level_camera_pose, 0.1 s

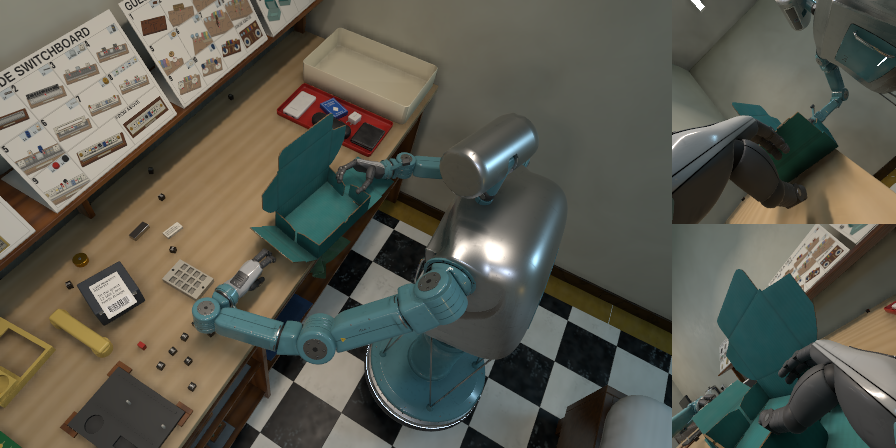R 135 1132 964, -53 7 -84, -84 -20 51, 52, tips 17 12 124, 21 79 125, 4 80 125. L -102 1148 652, 38 71 60, -38 70 -60, 51, tips 15 -14 125, 21 -80 125, 4 -80 125. Base. Camera 2017, 7 81 58, 100 -8 0
R534783491447507416416480551052t500500500i500500500m500500500 L475787413538571560462570440051t500500500i500500500m500500500 B500500500

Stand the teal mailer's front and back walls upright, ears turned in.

R534785491446506416418473550052t480500498m499500500 L474787413538571559462570440051t500499500
